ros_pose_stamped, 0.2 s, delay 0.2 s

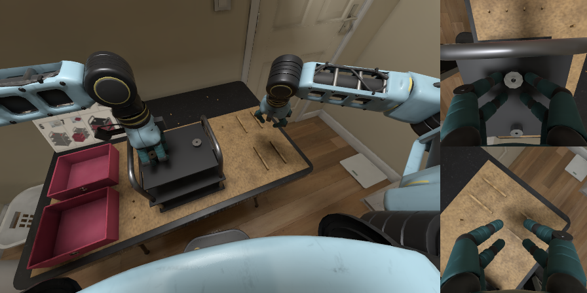R 471 -271 207, 32 -27 -91, -64 -77 0, 30, tips 18 -23 131, 19 23 131, -19 23 131, -19 -23 131. L 379 114 229, 0 0 -100, 99 11 0, 33, tips 19 24 131, 19 -25 131, -19 -17 130, -19 18 130. Base. Camera 124 -14 583, 56 -11 -82, -19 -98 0
right_pose: {position: {x: 0.4708, y: -0.2705, z: 0.2068}, orientation: {x: 0.917, y: -0.335, z: 0.204, w: 0.074}}
right_gripper: {position: 0.0298}
right_thumb: {thumb_x: 0.0181, thumb_y: -0.0232, thumb_z: 0.1309}
right_index: {index_x: 0.0186, index_y: 0.0227, index_z: 0.1307}
right_middle: {middle_x: -0.0186, middle_y: 0.0225, middle_z: 0.1307}
right_ring: {ring_x: -0.0186, ring_y: -0.0227, ring_z: 0.1307}
left_pose: {position: {x: 0.3787, y: 0.1138, z: 0.2290}, orientation: {x: -0.666, y: -0.746, z: 0.002, w: 0.000}}
left_gripper: {position: 0.0329}
left_thumb: {thumb_x: 0.0188, thumb_y: 0.0244, thumb_z: 0.1310}
left_index: {index_x: 0.0186, index_y: -0.0247, index_z: 0.1311}
left_middle: {middle_x: -0.0186, middle_y: -0.0171, middle_z: 0.1298}
left_ring: {ring_x: -0.0186, ring_y: 0.0181, ring_z: 0.1297}
base: {forward: 0.0000, left: 0.0000, turn_left: 0.000}

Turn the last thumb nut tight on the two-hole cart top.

right_pose: {position: {x: 0.4708, y: -0.2704, z: 0.2069}, orientation: {x: 0.917, y: -0.334, z: 0.204, w: 0.074}}
right_gripper: {position: 0.0299}
right_thumb: {thumb_x: 0.0181, thumb_y: -0.0234, thumb_z: 0.1309}
right_index: {index_x: 0.0186, index_y: 0.0228, index_z: 0.1306}
right_middle: {middle_x: -0.0186, middle_y: 0.0229, middle_z: 0.1308}
right_ring: {ring_x: -0.0186, ring_y: -0.0230, ring_z: 0.1308}
left_pose: {position: {x: 0.3913, y: 0.1200, z: 0.2296}, orientation: {x: -0.326, y: -0.945, z: 0.002, w: 0.000}}
left_thumb: {thumb_x: 0.0189, thumb_y: 0.0251, thumb_z: 0.1310}
left_index: {index_x: 0.0186, index_y: -0.0247, index_z: 0.1310}
left_middle: {middle_x: -0.0186, middle_y: -0.0239, middle_z: 0.1310}
left_ring: {ring_x: -0.0186, ring_y: 0.0241, ring_z: 0.1309}
base: {forward: -0.0001, left: -0.0001, turn_left: 0.000}
